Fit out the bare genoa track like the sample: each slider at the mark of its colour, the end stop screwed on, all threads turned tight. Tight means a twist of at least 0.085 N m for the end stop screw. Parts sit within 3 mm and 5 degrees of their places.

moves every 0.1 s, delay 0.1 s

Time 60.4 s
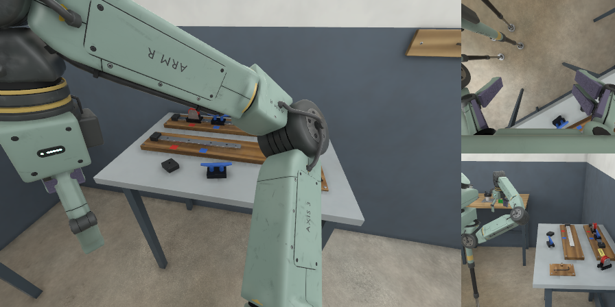C536 R445554287488599494429495570120e524542319

hold
B503498500
B510491500
B520482500
B529474499
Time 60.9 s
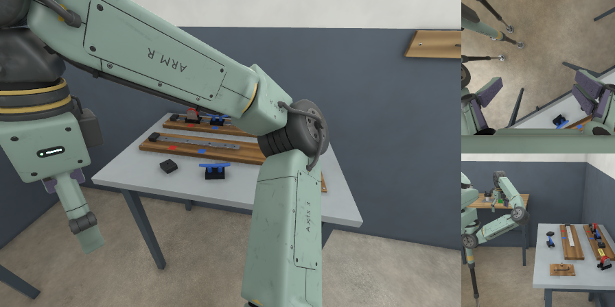C536 R445554287488599495429495570120e524542319

B537467499
B540464499
B542463500
B542463500
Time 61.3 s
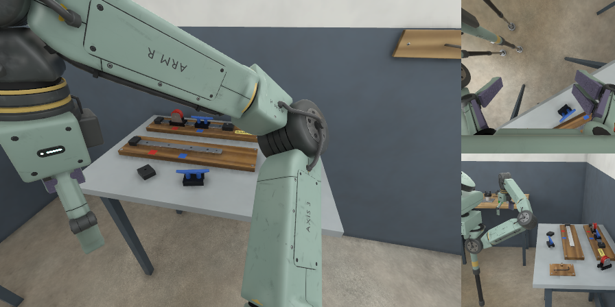C536 R445554288488599495429495570120e524542319

B538466499
B532471499
B524479500
B515487500
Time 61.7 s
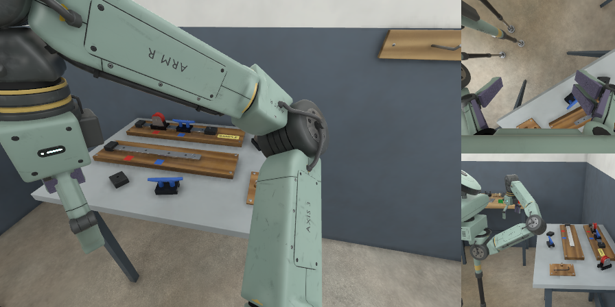C536 R445554287488599494429495570120e523542319

hold
hold
hold
hold
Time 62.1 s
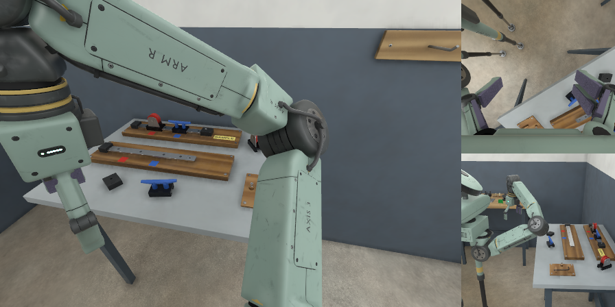C536 R445554287488599494429495570120e524542319

hold
hold
hold
R503501505500504499460
R507503513500509497460
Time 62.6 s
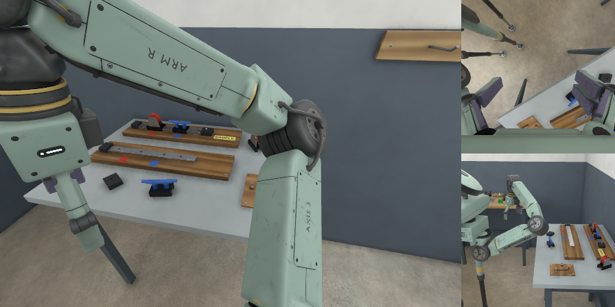C536 R446554288488599495429495571120e525542319

R514505524501517494460
R520507533501524492463
R524509540502530491500
R526510544504533490500
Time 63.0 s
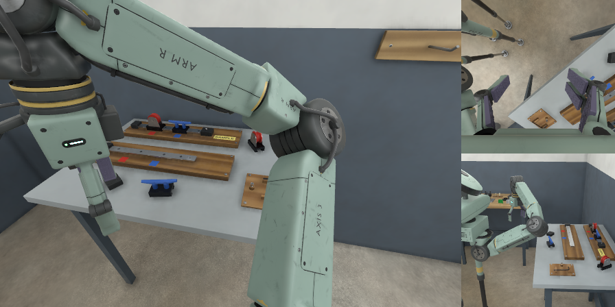C536 R452557299496600497452500588092e533540315

R527509545505534490500
R528509547507535490500
R527509546508534491500
R526510545509533491500
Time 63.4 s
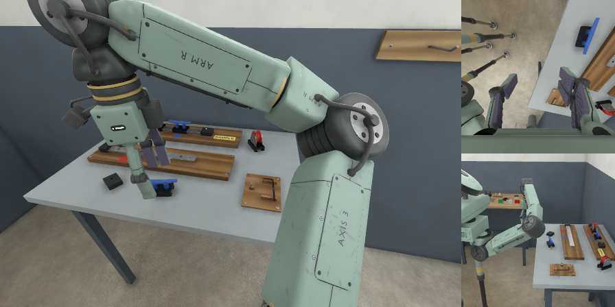C536 R464561318511599503500497600076e540534308

R526510545510533492500
R527509546512533492500
R527509546513532493500e499492494
R526510546514532493500e498499500
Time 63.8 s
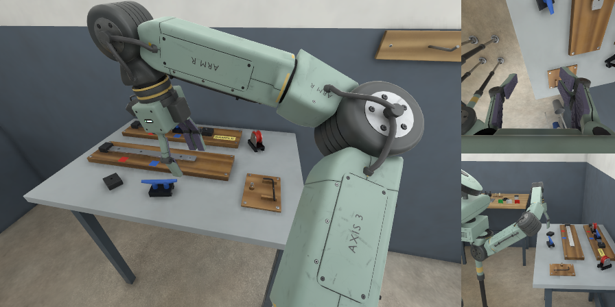C536 R475565337526596508546481587076e542530304

R526510546516532494500e496502504
R526509546517531494500e495502505
R526509546518531494500e494503506
R526509547519531494500e492503507
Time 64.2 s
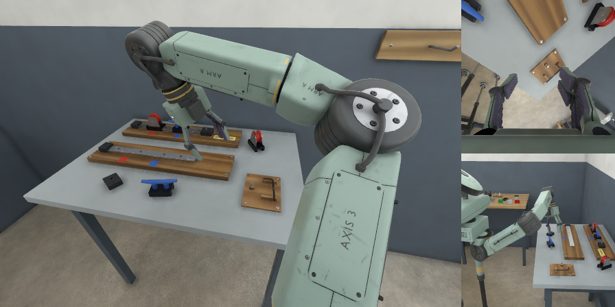C536 R487569357539591513576460551076e540531306

R526510547521530495500e491503507
R525509546521528496500
R526509547523528496500
R526509547524527496500
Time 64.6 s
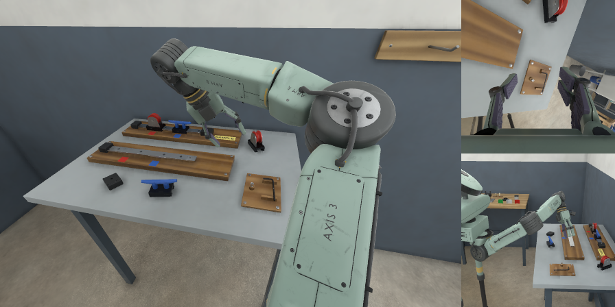C536 R498573376552583518585447501076e535533310

R526510547525526497500
R526510547526526497500
R525510547527525498500
R524509547528523498500
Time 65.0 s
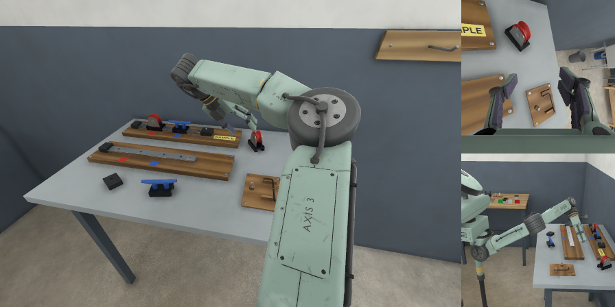C536 R510577396564573522572452450076e530538315

R524509546528522498500
R524509546529521498500
R522509543527518499500
R520509539525516499500
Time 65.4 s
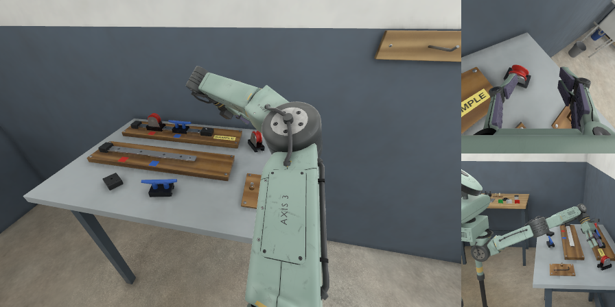C536 R521581415574562526548478415076e522547322

R514506529519511499500
R507504518513506499500
R502501509507502500500
hold
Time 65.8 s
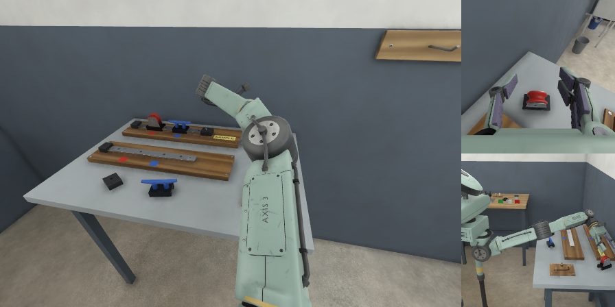C536 R527583425579555528535499406076e516553326

R499500501501500500500
hold
hold
hold
